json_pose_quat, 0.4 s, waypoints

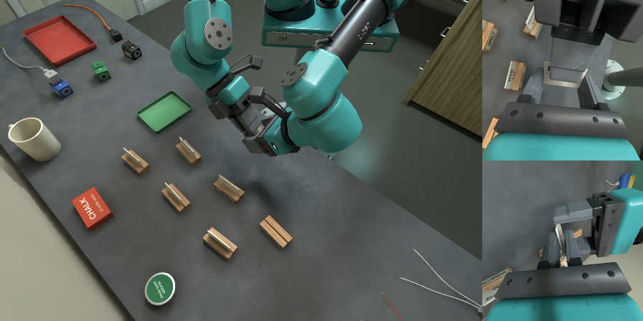R 686 -249 928, 35 61 -71, 35 61 71, 14. L 698 -227 911, -35 -61 -71, -87 50 0, 59. Camera 1085 -234 1412, -53 -5 -84, -9 100 0
{"right": {"position": [0.686, -0.249, 0.928], "rotation": [0.096, 0.238, 0.893, 0.369], "gripper": 0.014}, "left": {"position": [0.698, -0.227, 0.911], "rotation": [0.331, 0.462, -0.800, 0.193], "gripper": 0.059}}

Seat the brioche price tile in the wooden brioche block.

{"right": {"position": [0.686, -0.249, 0.926], "rotation": [0.097, 0.236, 0.894, 0.368], "gripper": 0.000}, "left": {"position": [0.698, -0.226, 0.911], "gripper": 0.057}}
